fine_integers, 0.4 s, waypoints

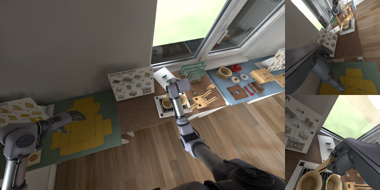R 538 -362 1137, -1 0 -100, 92 -39 0, 17, tips 14 29 124, 22 60 125, 5 61 125, -12 43 55, -28 40 51. L 435 339 1214, 0 0 -100, -50 87 0, 96, tips 15 12 123, 26 -105 124, 5 -106 125, -16 -106 122, -40 -102 103. Base. Head -17 63. Camera 220 -19 1802, 43 -13 -89, -30 -95 0
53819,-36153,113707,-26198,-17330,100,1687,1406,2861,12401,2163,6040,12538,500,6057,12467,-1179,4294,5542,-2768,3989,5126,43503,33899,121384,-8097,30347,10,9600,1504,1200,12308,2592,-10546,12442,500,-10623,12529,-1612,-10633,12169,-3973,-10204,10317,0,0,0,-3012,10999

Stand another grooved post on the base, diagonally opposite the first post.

57536,-28965,108904,-23570,-20843,29,225,2199,7273,10090,1966,3519,11389,500,4001,11302,-1157,4214,5601,-2747,3996,5119,43506,33928,121432,-8100,30346,-20,9600,1500,1194,12310,2592,-10540,12445,500,-10616,12531,-1611,-10632,12169,-3972,-10201,10319,16,31,2,-2982,11000
